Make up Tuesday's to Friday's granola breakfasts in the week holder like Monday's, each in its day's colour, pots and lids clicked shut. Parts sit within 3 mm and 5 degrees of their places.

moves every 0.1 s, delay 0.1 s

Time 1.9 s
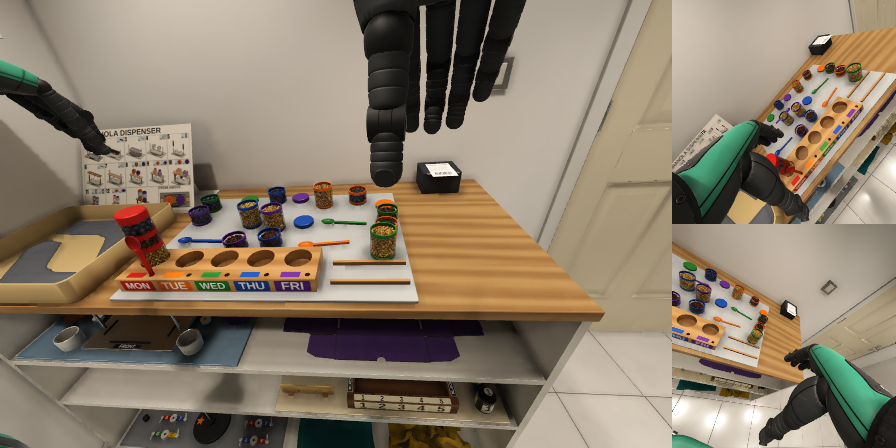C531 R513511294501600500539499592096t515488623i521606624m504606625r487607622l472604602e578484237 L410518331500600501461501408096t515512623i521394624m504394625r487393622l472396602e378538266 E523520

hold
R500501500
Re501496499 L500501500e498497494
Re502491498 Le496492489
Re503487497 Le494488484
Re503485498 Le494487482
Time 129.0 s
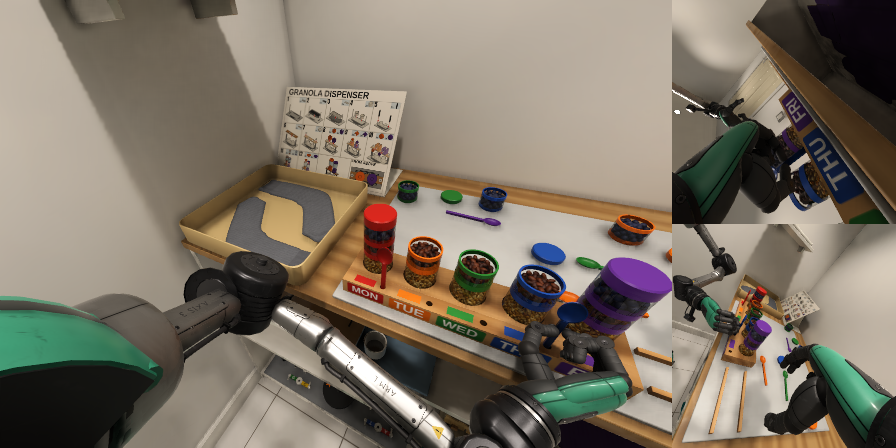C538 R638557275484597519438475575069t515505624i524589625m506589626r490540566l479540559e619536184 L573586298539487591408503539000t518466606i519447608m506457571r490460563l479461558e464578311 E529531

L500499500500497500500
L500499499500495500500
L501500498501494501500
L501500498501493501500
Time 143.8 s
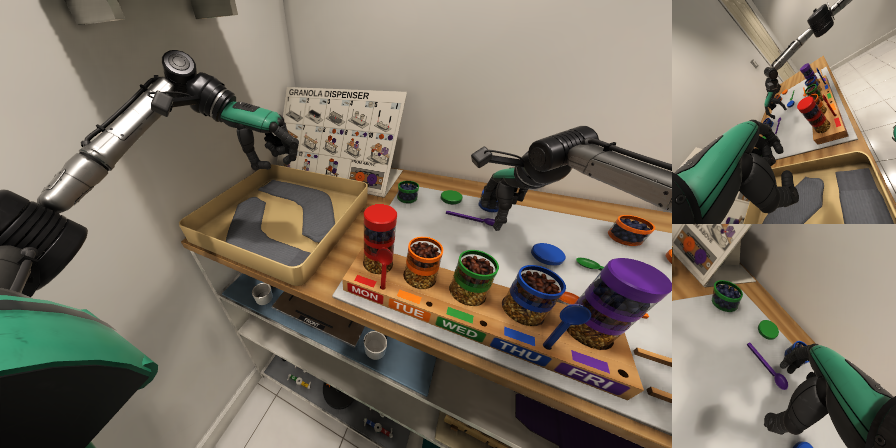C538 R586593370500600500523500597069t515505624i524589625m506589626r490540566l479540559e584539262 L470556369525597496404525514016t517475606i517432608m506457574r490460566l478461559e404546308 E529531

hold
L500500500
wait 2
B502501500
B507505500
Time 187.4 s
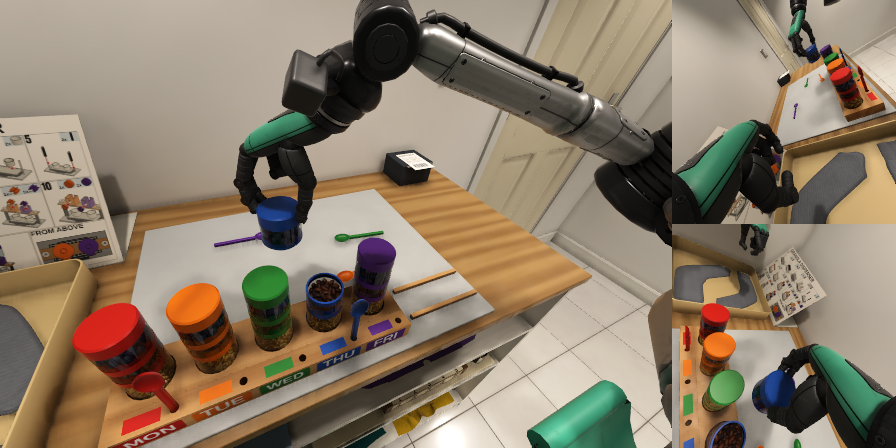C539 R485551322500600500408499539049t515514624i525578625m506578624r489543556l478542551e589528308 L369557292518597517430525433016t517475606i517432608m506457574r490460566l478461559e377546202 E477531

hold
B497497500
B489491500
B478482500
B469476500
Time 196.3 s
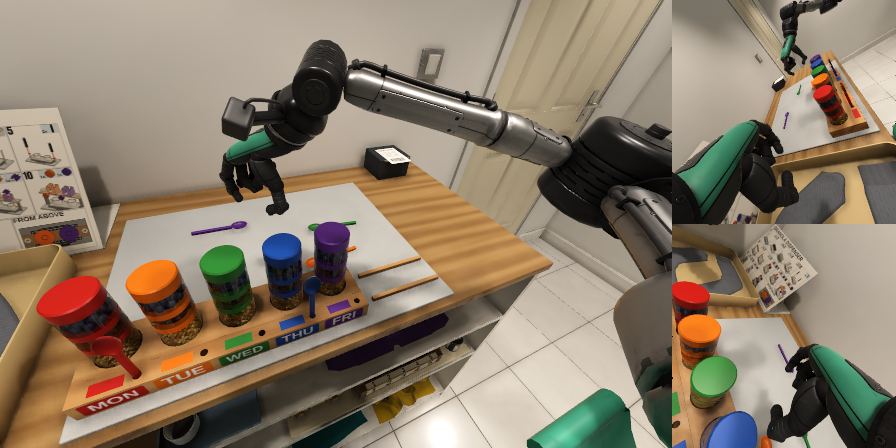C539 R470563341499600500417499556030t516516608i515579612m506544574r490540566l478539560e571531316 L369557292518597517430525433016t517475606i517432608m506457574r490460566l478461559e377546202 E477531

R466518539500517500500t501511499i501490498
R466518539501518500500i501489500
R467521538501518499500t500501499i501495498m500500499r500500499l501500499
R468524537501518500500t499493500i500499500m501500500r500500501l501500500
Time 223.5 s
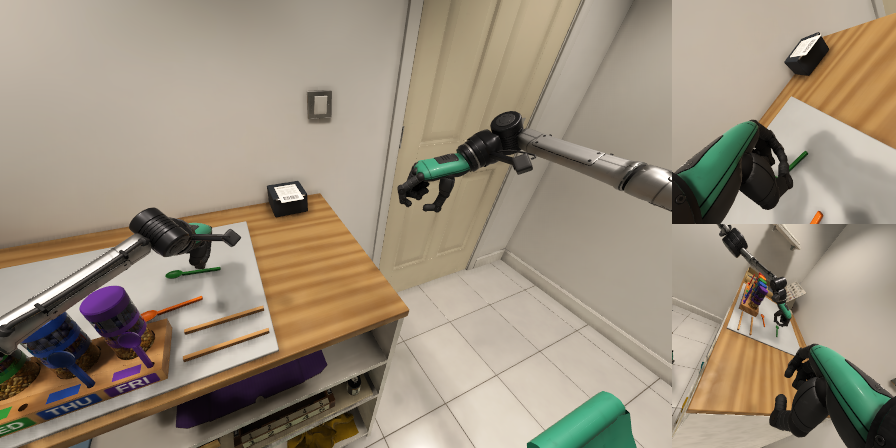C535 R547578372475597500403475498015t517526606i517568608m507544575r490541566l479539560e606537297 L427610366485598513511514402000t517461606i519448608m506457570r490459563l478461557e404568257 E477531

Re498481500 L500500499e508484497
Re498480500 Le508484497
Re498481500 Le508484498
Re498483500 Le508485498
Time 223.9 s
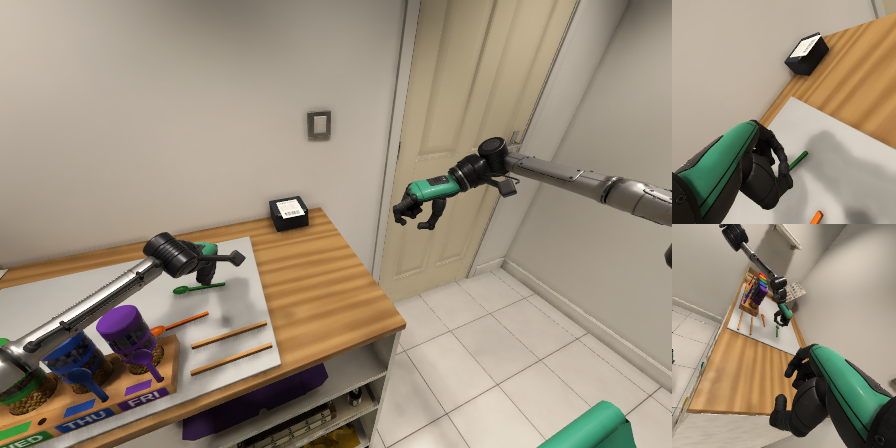C534 R546588374475597500403475498015t517526606i517568608m507544575r490541566l479539560e604539300 L426620369485598512511514402000t517461606i519448608m506457570r490459563l478461557e406571258 E477531

Re498486500 Le507487499
R500500500e498488500 L500499500e506489499
Re499491500 Le504491499
Re499492500 Le503493499
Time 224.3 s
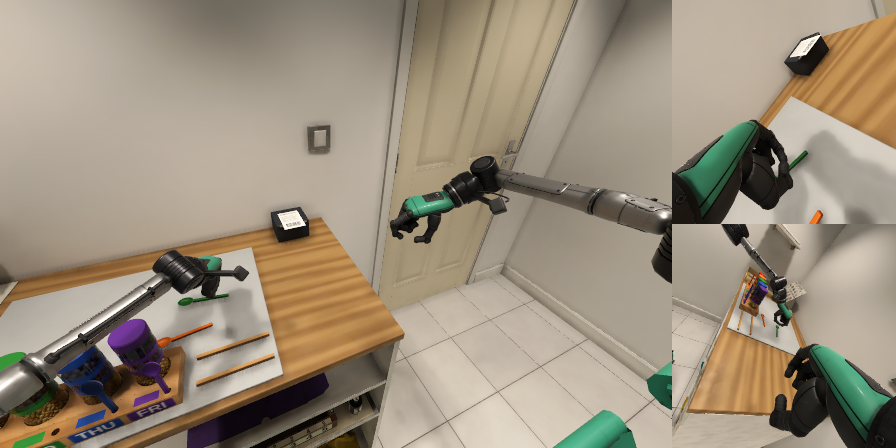C533 R545595376475597500403475498015t517526606i517568608m507544575r490541566l479539560e602541302 L425627370485598513511514402000t517461606i519448608m506457570r490459563l478461557e408573259 E477531

R500499499 L500500499
R500498500
hold
hold
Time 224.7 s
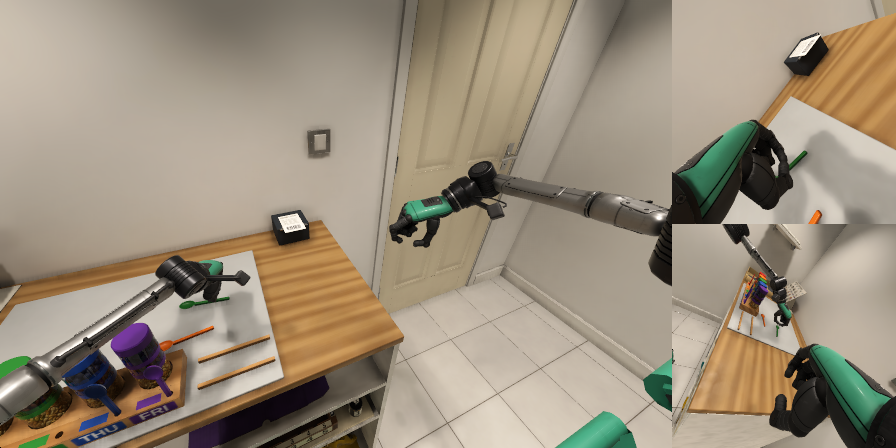C533 R545596376475597500403475498015t517526606i517568608m507544575r490541566l479539560e602541302 L425628370485598513511514402000t517461606i519448608m506457570r490459563l478461557e409574259 E477531

hold
hold
L501492499
L505486498t501501500i500499500
L517489495499499498500t500505500i499493500m500500502r500500502l501500501
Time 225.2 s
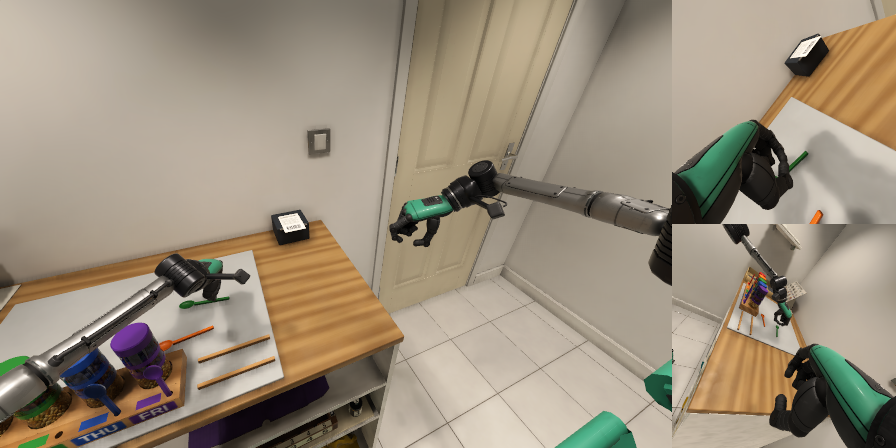C533 R545596376475597500403475498015t517526606i517568608m507544575r490541566l479539560e602541302 L426626370485598513511514402000t517461606i519448608m506457570r490459563l478461557e408573259 E477531

L532498492497497496500t500509501i498488500l500500502
L542507489495496495500t500509502i499489500m500500502l500500502
L545511488495495494500t500506500i499493500m500500502r500500502l500500502
L544515488495495493500e518507505
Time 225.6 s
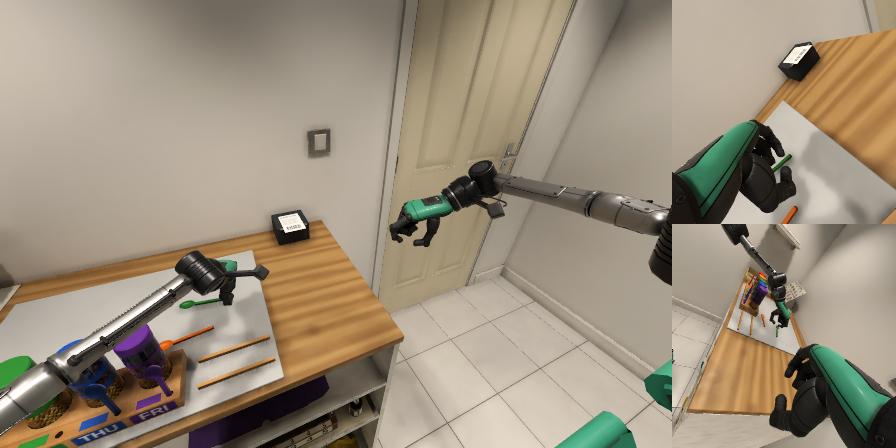C533 R545596376475597500403475498015t517526606i517568608m507544575r490541566l479539560e602541302 L441627366491599507517508402009t517470607i518436608m506457573r490459565l478461559e413576261 E477531

L540517489495495493500
L532516491496496495500
L525518492497497496500
L515515496
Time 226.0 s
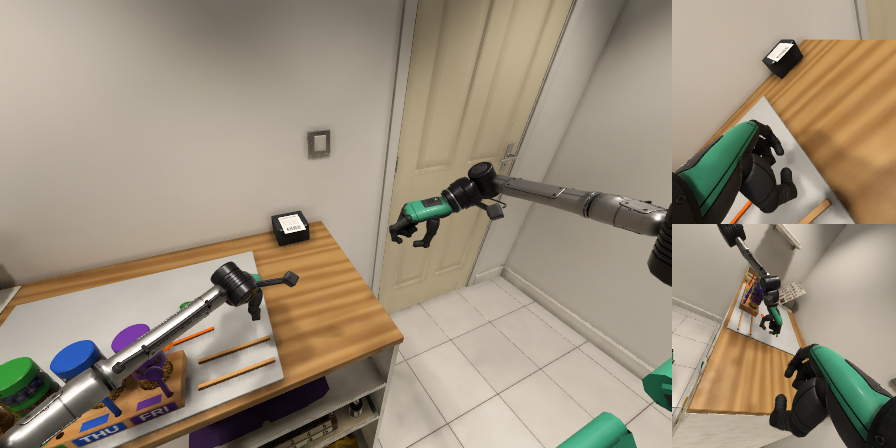C533 R545597376475597500403475498015t517526606i517568608m507544575r490541566l479539560e602541302 L454634362498600501523502403010t517471606i517435608m507457574r490459566l479461560e418579262 E477531

L508511498
L502506499
hold
hold
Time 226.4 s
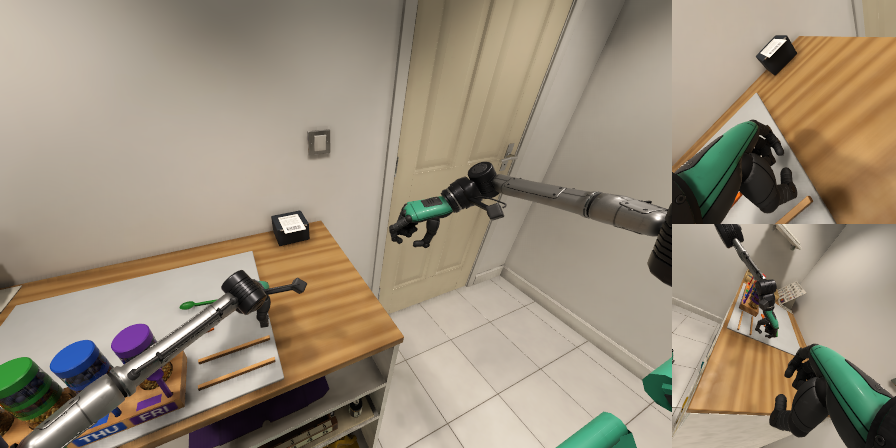C533 R545597376475597500403475498015t517526606i517568608m507544575r490541566l479539560e602541302 L457639361500600500524501403010t517471606i517435608m507457574r490459566l479461560e421581262 E477531

L500499500
hold
hold
L500499500
hold
L501499500
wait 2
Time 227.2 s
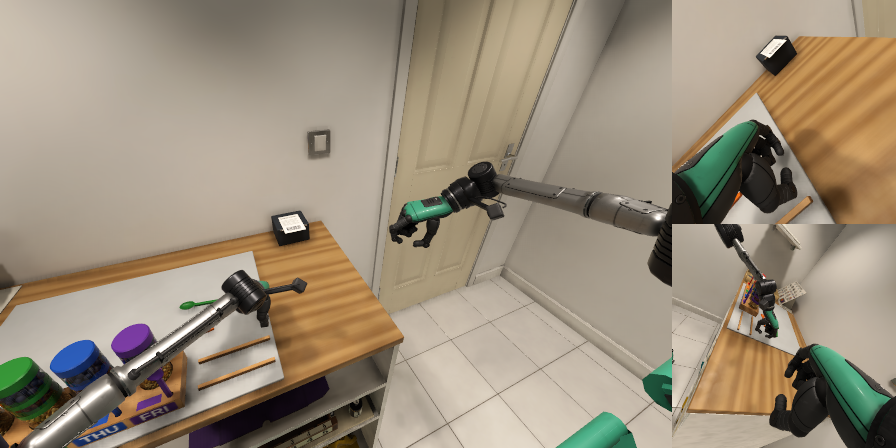C533 R545596376475597500403475498015t517526606i517568608m507544575r490541566l479539560e602541302 L458638361500600500524501403010t517471606i517435608m507457574r490459566l479461560e421581262 E477531

hold
B502502500
B507509500
B516519499
B524528499
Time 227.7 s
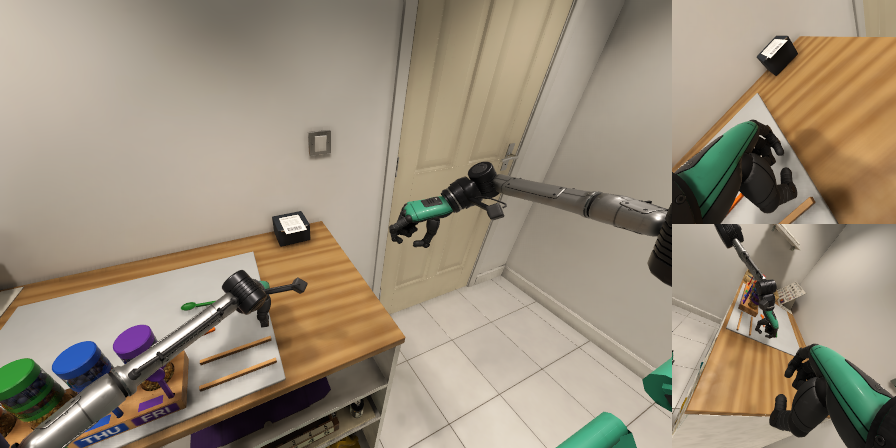C533 R545597376474597500403474498015t517526606i517568608m507544575r490541566l479539560e600541303 L457638361499600501524501403010t517471606i517435608m507457574r490459566l479461560e419581263 E477531

B531536499
B535542500
B537545499
B537544499
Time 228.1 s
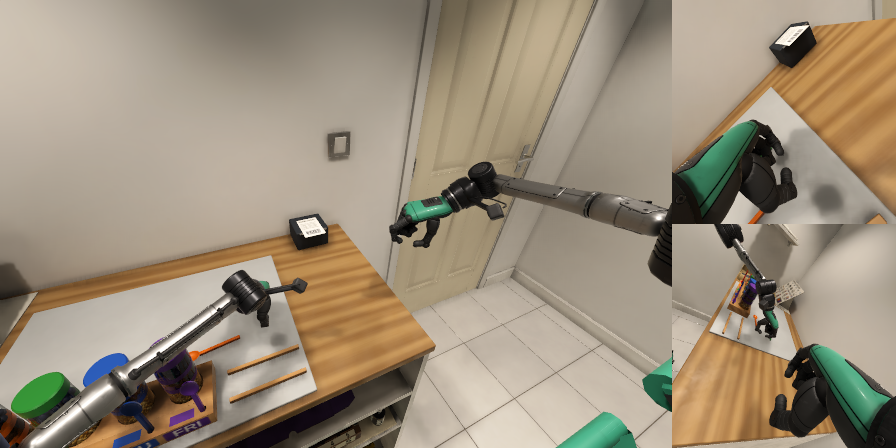C533 R545597376475597500403475498015t517526606i517568608m507544575r490541566l479539560e602541302 L458639361500600500524500403010t517471606i517435608m507457574r490459566l479461560e422581262 E477531

B535541499
B531537499
B526530499
B518522499
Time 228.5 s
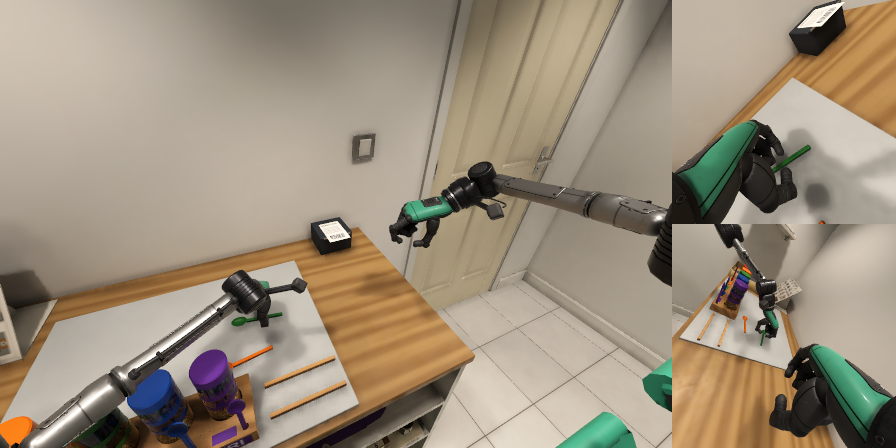C533 R546596376475597500403475498015t517526606i517568608m507544575r490541566l479539560e603541302 L458639361500600500524500403010t517471606i517435608m507457574r490459566l479461560e422581262 E477531

B510511500
hold
hold
hold
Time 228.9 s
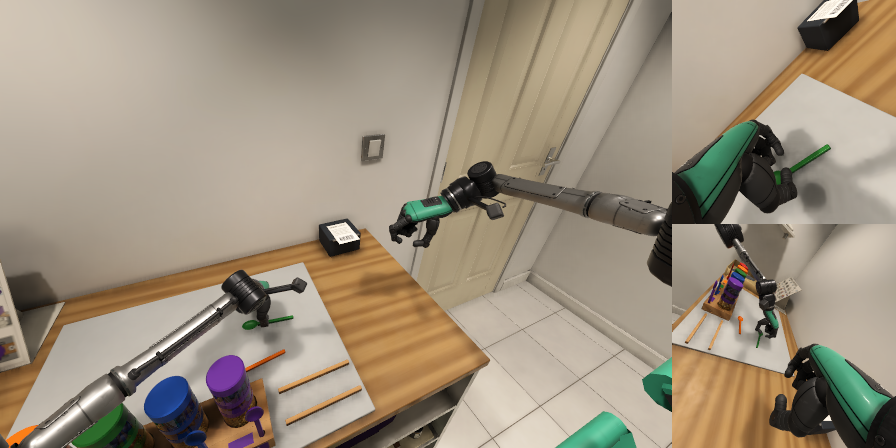C533 R546596376475597500403475498015t517526606i517568608m507544575r490541566l479539560e603541302 L458639361500600500524500403010t517471606i517435608m507457574r490459566l479461560e422581262 E477531

hold
hold
hold
hold
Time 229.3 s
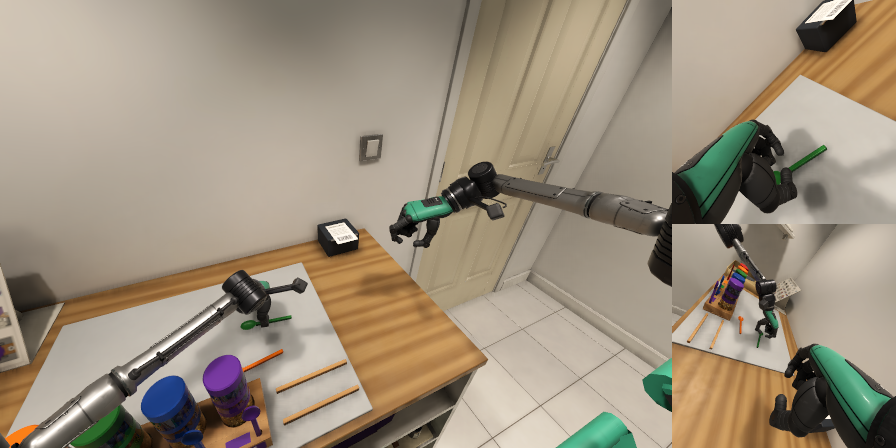C533 R545596376475597500403475498015t517526606i517568608m507544575r490541566l479539560e602541302 L458639361500600500524501403010t517471606i517435608m507457574r490459566l479461560e422581262 E477531

hold
L501500499
L498505499
L495512499
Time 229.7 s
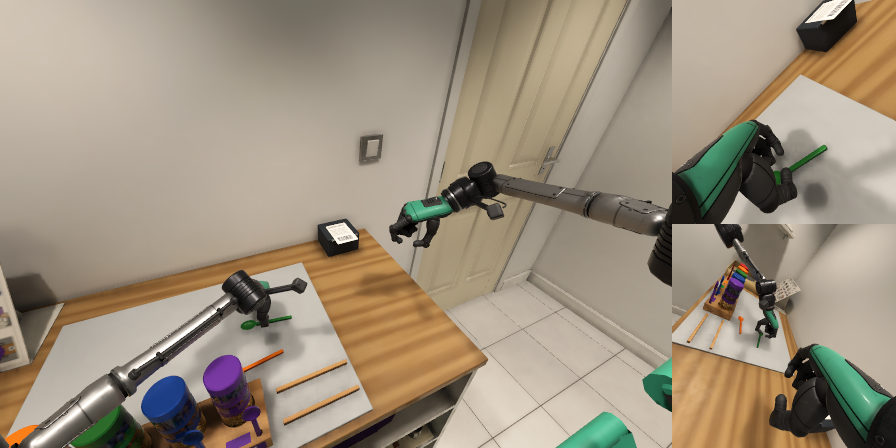C533 R545596376475597500403475498015t517526606i517568608m507544575r490541566l479539560e602541302 L457639361499600501524501403010t517471606i517435608m507457574r490459566l479461560e421581262 E477531

L494516499
L496516498500499500500
L498513498
L500509499500500500500
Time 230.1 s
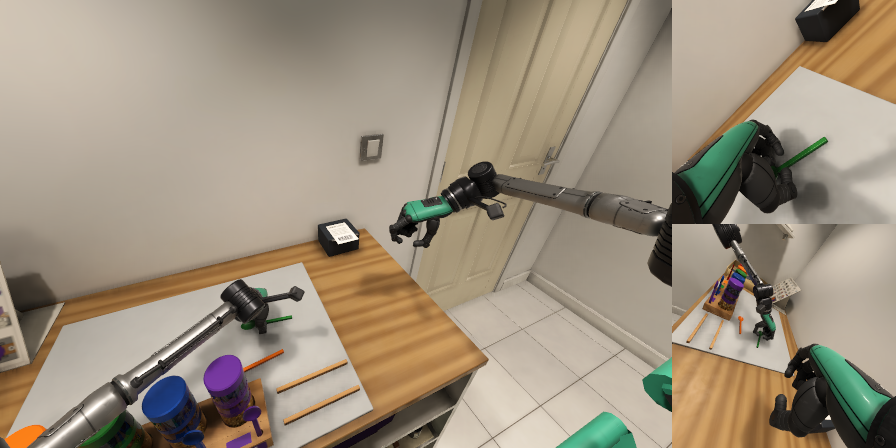C533 R545596376475597500403475498015t517526606i517568608m507544575r490541566l479539560e602541302 L456645360500600500524500403010t517471606i517435608m507457574r490459566l479461560e422582261 E477531

L500506500
L500505500
L500503500
hold
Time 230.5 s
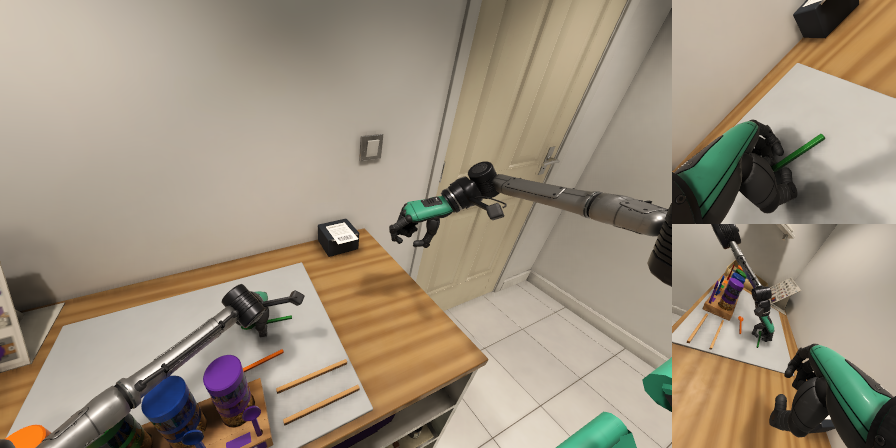C533 R545596376475597500403475498015t517526606i517568608m507544575r490541566l479539560e602541302 L456647361500600501524501403010t517471606i518436607m507457574r490459566l479461560e423583261 E477531

hold
L500500500t500497500i500502501
L500498500t500495500i500504501
hold
Li500505500
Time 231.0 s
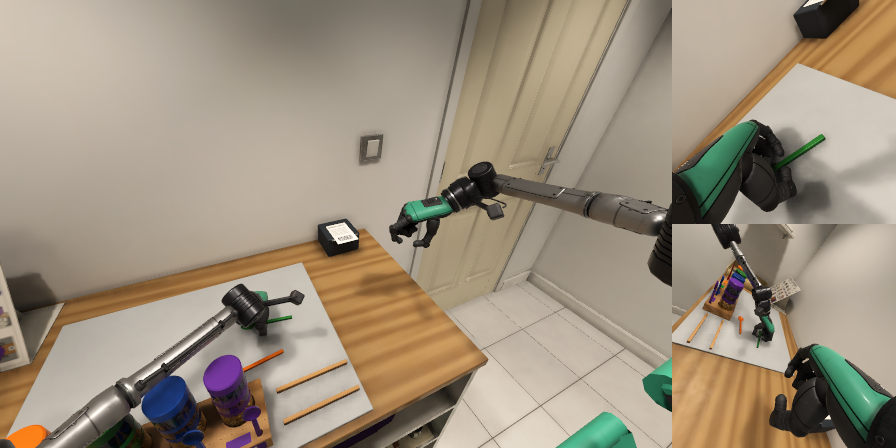C533 R545596376475597500403475498015t517526606i517568608m507544575r490541566l479539560e602541302 L456647361500600500524500403005t517468606i518438608m507457574r490459566l479461560e423583261 E477531

Li501505500
Lt500499500i501505500
Lt500498500i501505500
Lt500497500i500505500
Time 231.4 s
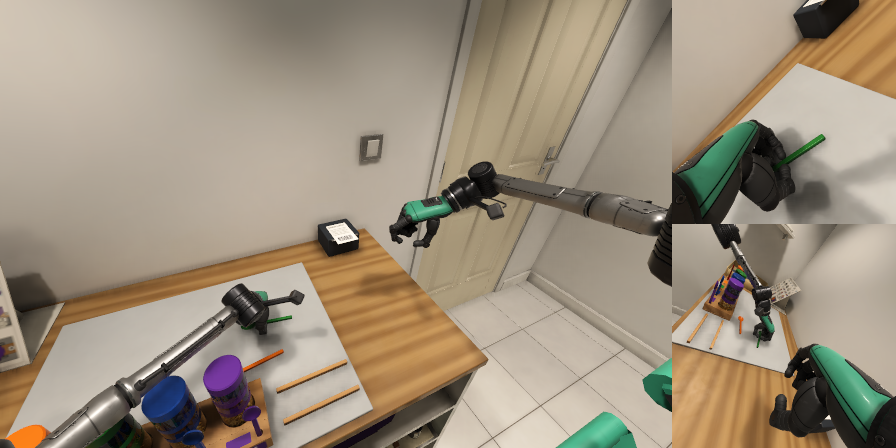C533 R545596376475597500403475498015t517526606i517568608m507544575r490541566l479539560e602541302 L456647361500600500524500403000t517465606i519444608m507457574r490459566l479461560e423583261 E477531

Lt500501500i500501500
Lt500500499i500501498m500500499r500500499l500500499
Lm500500498r500500498l500500498
Lt500498499i500503499r500500497
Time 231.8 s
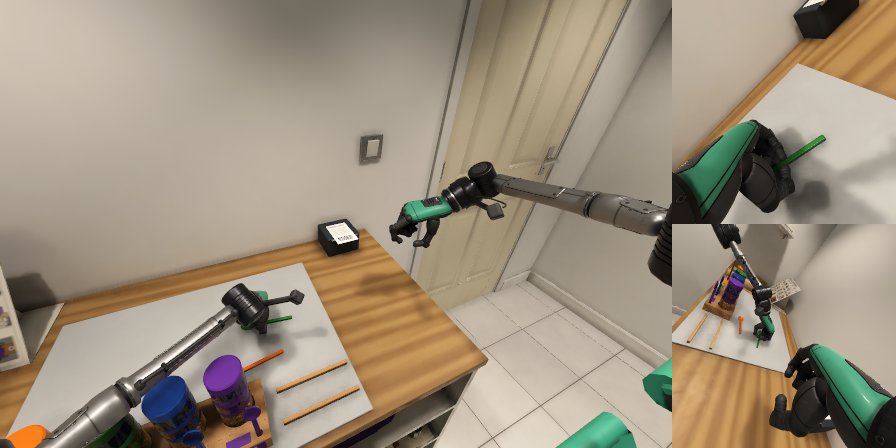C533 R545596376475597500403475498015t517526606i517568608m507544575r490541566l479539560e602541302 L456647361500600500524500403000t517465606i519445608m507457573r490459565l478461559e423583261 E477531

Lm500500498l501500498
Li500502500
hold
Lm500500499
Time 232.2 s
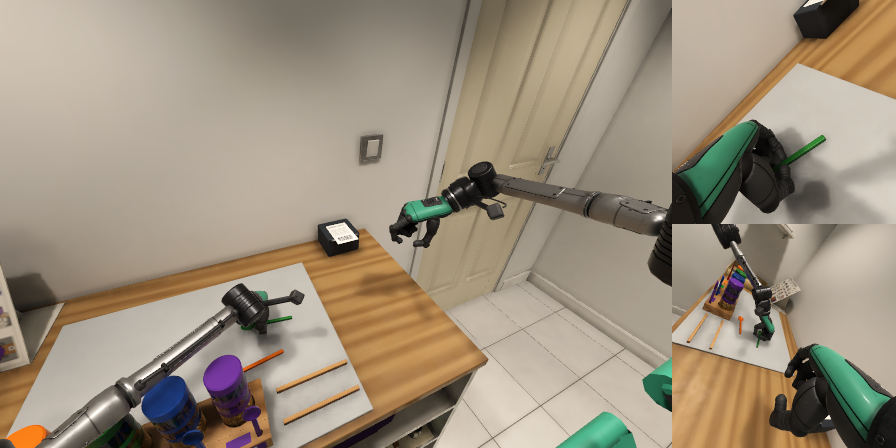C533 R545596376475597500403475498015t517526606i517568608m507544575r490541566l479539560e602541302 L456647361500600500524500403000t517465606i519446608m507457571r491459563l479461557e423583261 E477531

L499500499
hold
hold
hold
L500496500
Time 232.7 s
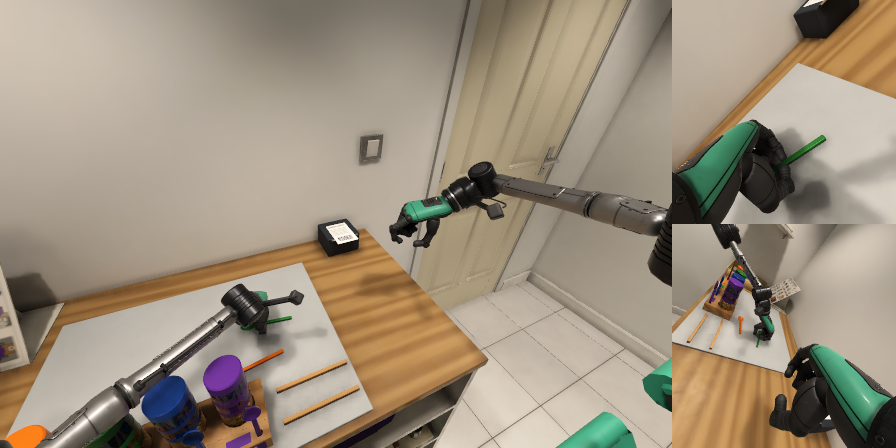C533 R545596376475597500403475498015t517526606i517568608m507544575r490541566l479539560e602541302 L455647360500600500524500403000t517465606i519446608m507457570r491459563l479461557e423583261 E477531

L500493500
L500489500
L500486499
L501477499503503501500
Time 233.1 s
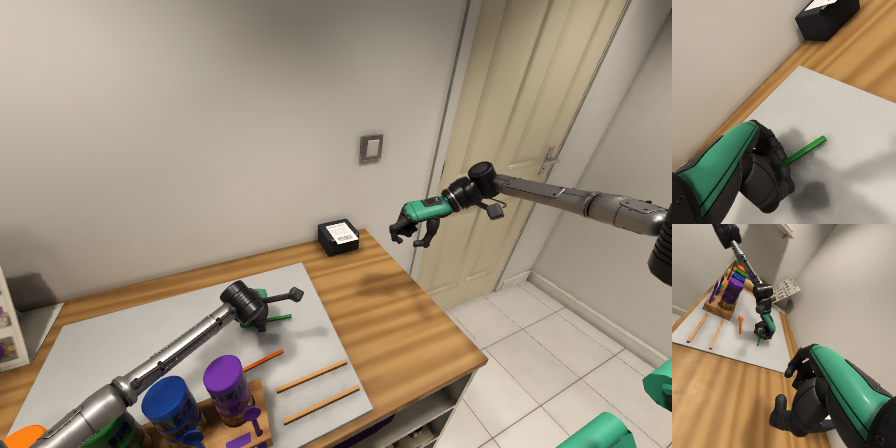C533 R545596376475597500403475498015t517526606i517568608m507544575r490541566l479539560e602541302 L455644360500600500524500403000t517465606i519446608m507457570r491459563l479461557e422583261 E477531

L503471498506507503500
L504471497509510505500e480494493
L506475496511512506500
L506478495512513507500
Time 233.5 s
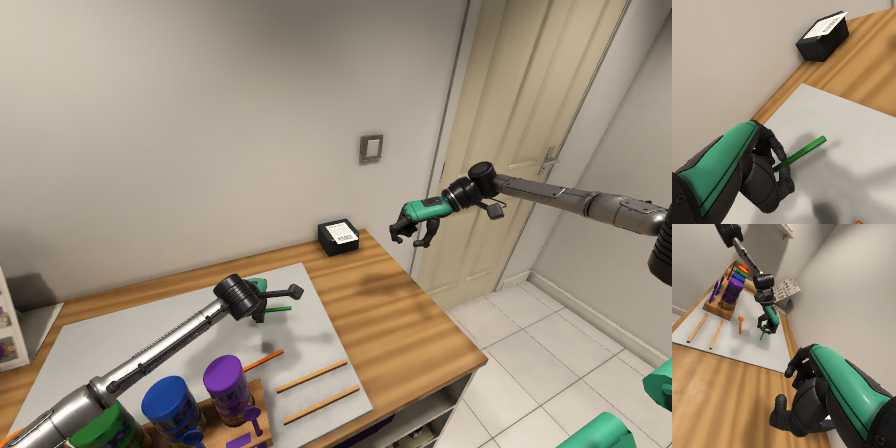C533 R545596376475597500403475498015t517526606i517568608m507544575r490541566l479539560e602541302 L457632360494599513511513402000t517465606i519446608m507457570r491459563l479461557e414581258 E477531

L507480495512513508500
L507481495512513509500
L508482495512513509500
L508482494511512509500
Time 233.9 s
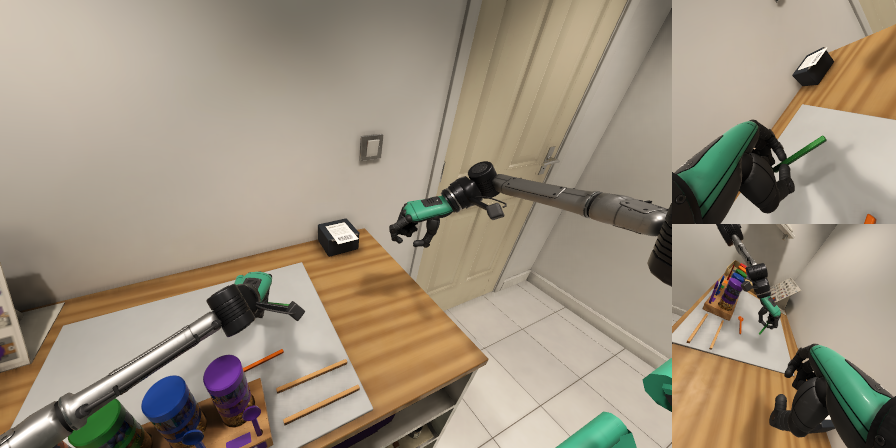C533 R545596376475597500403475498015t517526606i517568608m507544575r490541566l479539560e602541302 L459623358486594531491530405000t517465606i519446608m507457570r491459563l479461557e408580254 E477531

L509482494511512510500
L509482494511512511500
L509483494511512511500
L509483494510511512500e492494497
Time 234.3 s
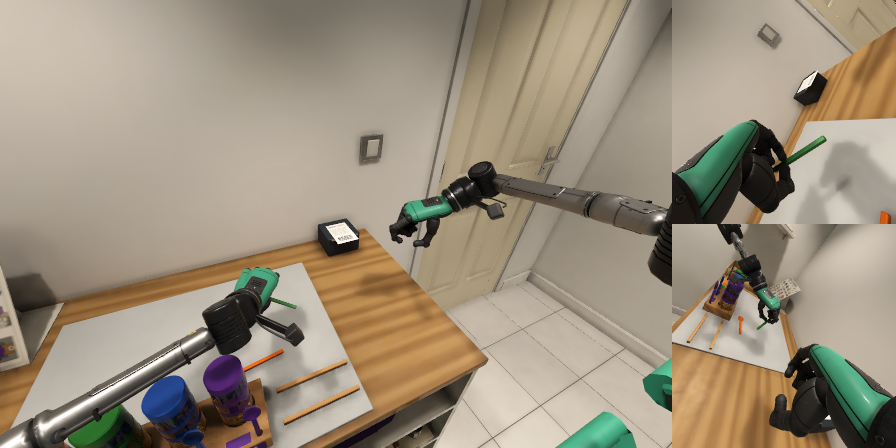C533 R545596376475597500403475498015t517526606i517568608m507544575r490541566l479539560e602541302 L463616356479585549470542414000t517465606i519446608m507457570r491459563l479461557e405579251 E477531

L509484494510510512500e492493498
L510483494510510513500
L510484494510510513500
L510484494510510514500
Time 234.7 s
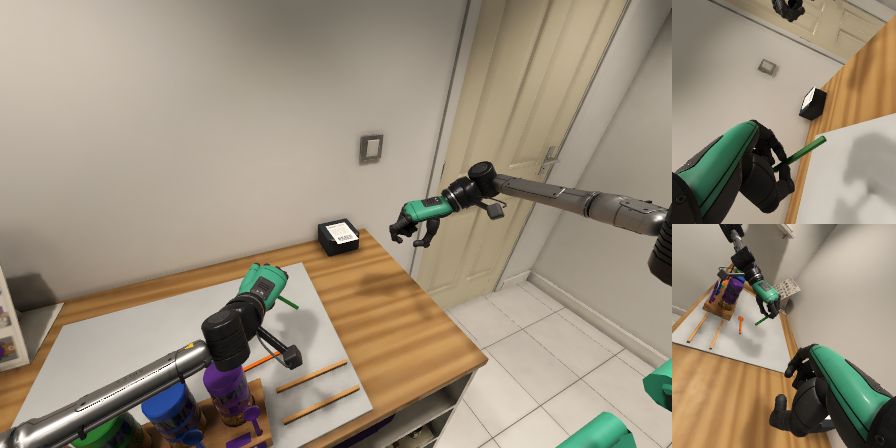C533 R545596376475597500403475498015t517526606i517568608m507544575r490541566l479539560e602541302 L466609354474574562453546425000t517465606i519446608m507457570r491459563l479461557e402577251 E477531

L510484494509509514500
L510485493509509515500
L511484494509508515500
L511485494509508516500
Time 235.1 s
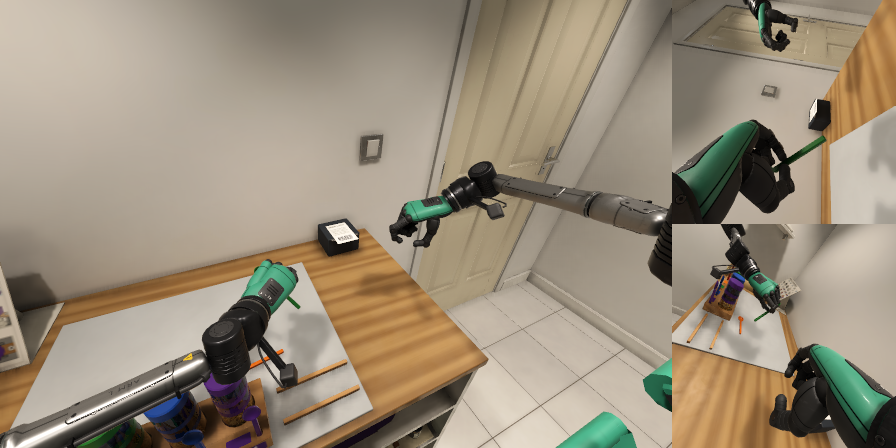C533 R545596376475597500403475498015t517526606i517568608m507544575r490541566l479539560e602541302 L471602352468557576432543440000t517465606i519446608m507457570r491459563l479461557e401575251 E477531

L511485494509507516500
L511485493509506516500e499490506
L511485494508506516500
L511485494508505517500
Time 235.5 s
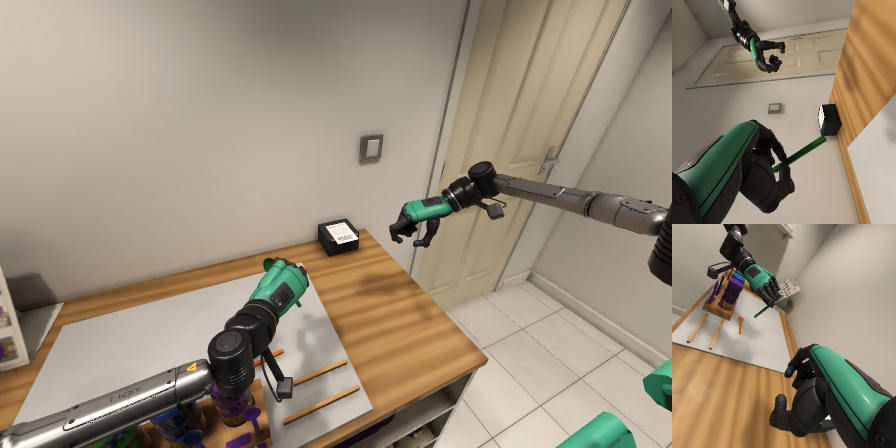C533 R545596376475597500403475498015t517526606i517568608m507544575r490541566l479539560e602541302 L475596350465541584420534450000t517465606i519446608m507457570r491459563l479461557e400573252 E477531

L511486494508504517500
L511485494508503517500
L512485494508502517500
L512485494508499517500
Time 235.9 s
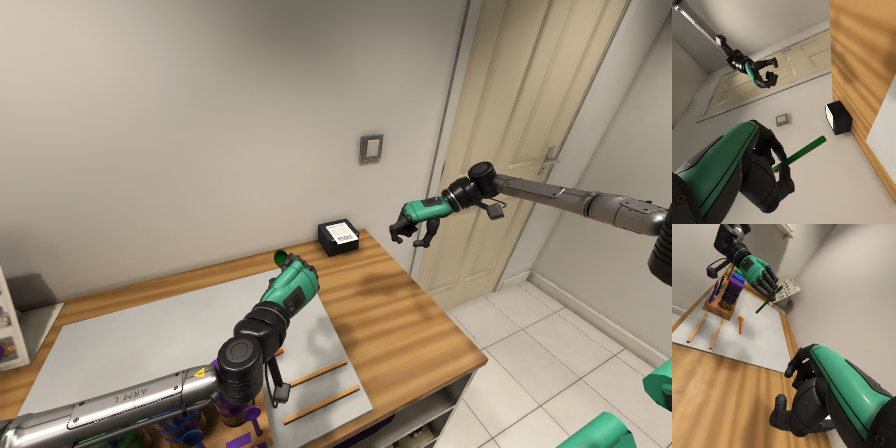C533 R545596376475597500403475498015t517526606i517568608m507544575r490541566l479539560e602541302 L479589348462522590411519458000t517465606i519446608m507457570r491459563l479461557e401569255 E477531

L513485493507497517500
L514483493506497515500
L515483493505497512500e513492515
L514488493503498507500
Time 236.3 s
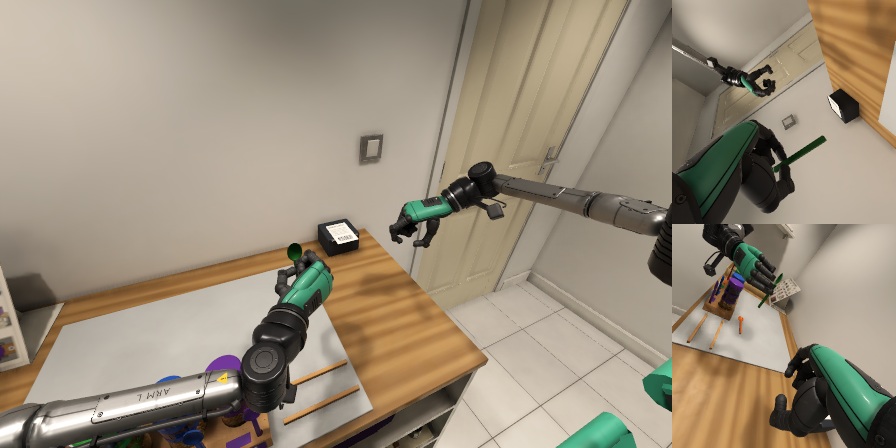C533 R545596376475597500403475498015t517526606i517568608m507544575r490541566l479539560e602541302 L485581344455502589411502455000t517465606i519446608m507457570r491459563l479461557e406566262 E477531

L511495494501499503500
hold
hold
L500500500i501502499
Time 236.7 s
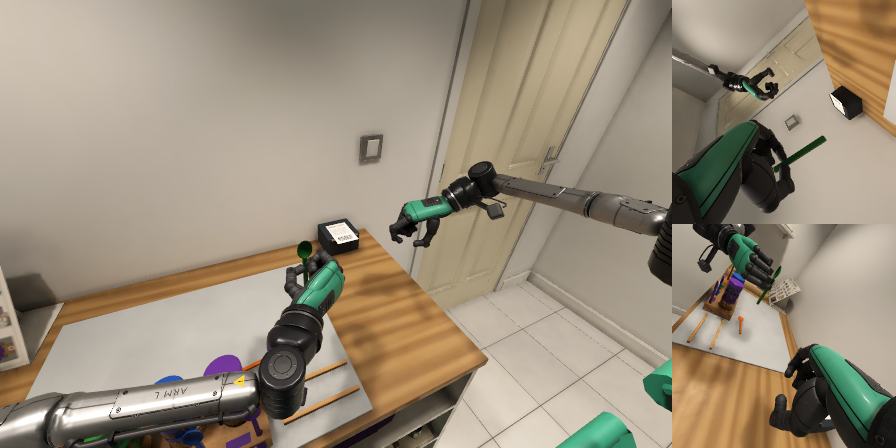C533 R545596376475597500403475498015t517526606i517568608m507544575r490541566l479539560e602541302 L488580343455500589411500455000t517465606i519446608m507457570r491459563l479461557e409565264 E477531

hold
hold
B499504500
B496510500
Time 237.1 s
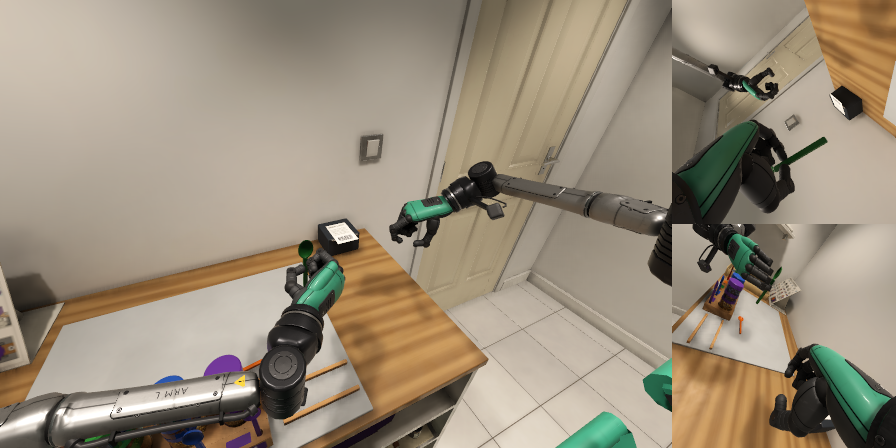C533 R545596376475597500403475498015t517526606i517568608m507544575r490541566l479539560e602541302 L488580343455500589411500455000t517465606i519446609m507457570r491459563l479461557e408566264 E477531

B492518500
B488526501
L497498496501500500500 B485533501
B483539500
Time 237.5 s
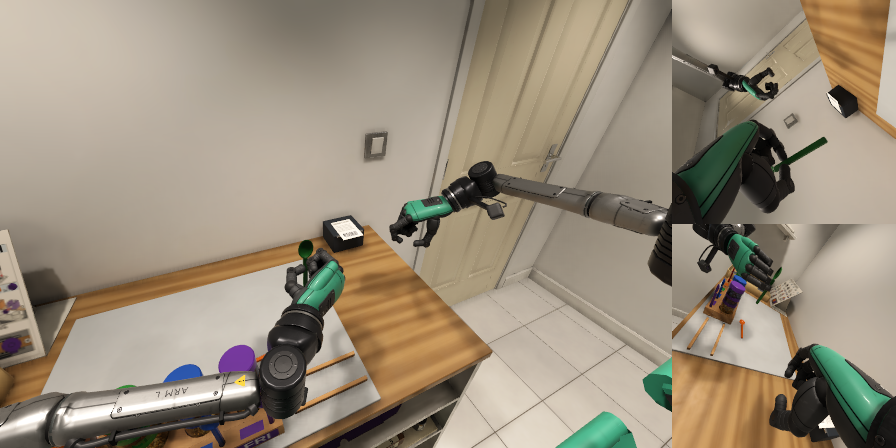C533 R545597376474597499403474498015t517526606i517568608m507544575r490541566l479539560e603541303 L488580343455500589411500455000t517465606i519446609m507457570r491459563l479461557e409566265 E477531

B481543500
B479548500
B478550501
B477552501
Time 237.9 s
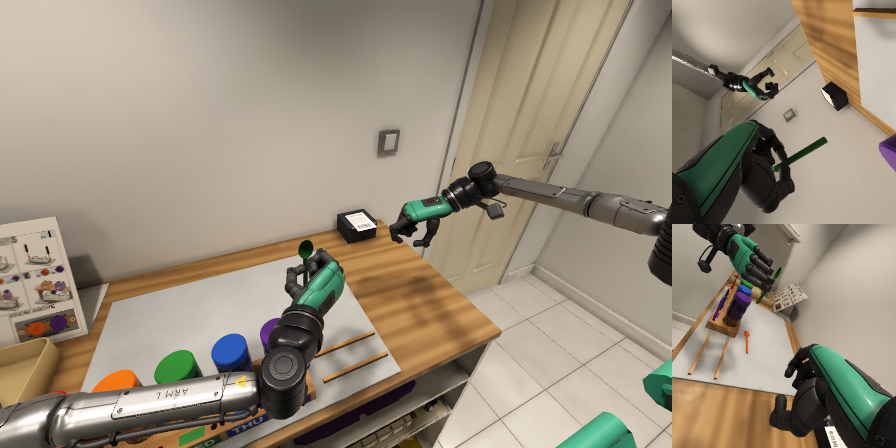C533 R545597376475597500403475498015t517526606i517568608m507544575r490541566l479539560e602541302 L488580343455499589411500455000t517465606i519446609m507457570r491459563l479461557e408566263 E477531

B476553501
B476553500
B478551500
B479548500
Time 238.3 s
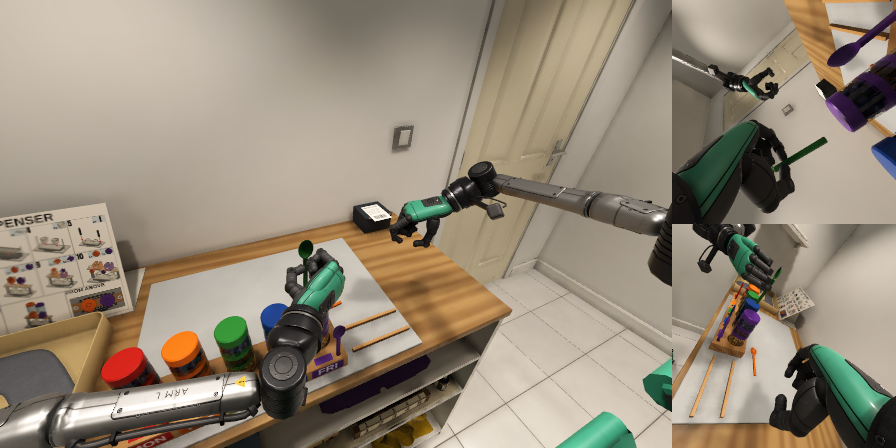C533 R545596376475597500403475498015t517526606i517568608m507544575r490541566l479539560e604541305 L488580343455499589411500455000t517465606i519446609m507457570r491459563l479461557e411566266 E477531

B481544501
B483539501
B486533500
B488526500
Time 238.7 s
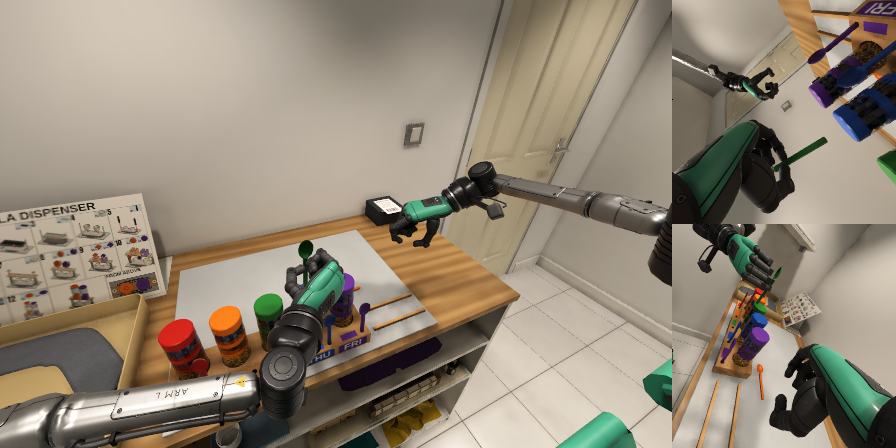C533 R546596376475597500403475498015t517526606i517568608m507544575r490541566l479539560e604541304 L488580343455499589411500455000t517465606i519446609m507457570r491459563l479461557e411566266 E477531

B491519500
B495512500
hold
hold
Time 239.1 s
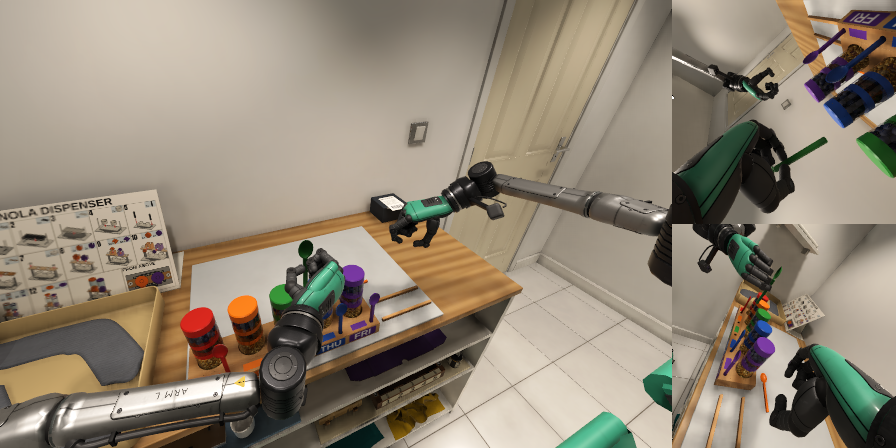C533 R546596376475597500403475498015t517526606i517568608m507544575r490541566l479539560e602541303 L488580343455499589411500455000t517465606i519446609m507457570r491459563l479461557e409566265 E477531

hold
hold
hold
hold
